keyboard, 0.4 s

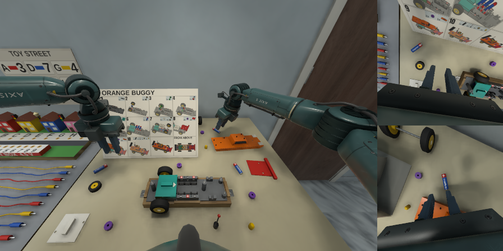R 165 375 534, -18 96 23, 78 0 63, 29. L -260 312 304, 0 100 0, 100 0 2, 25. Base. Head 0 35. Camera 443, 0 57 82, 100 0 0

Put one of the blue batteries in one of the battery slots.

R> d3 f9 w19 e2
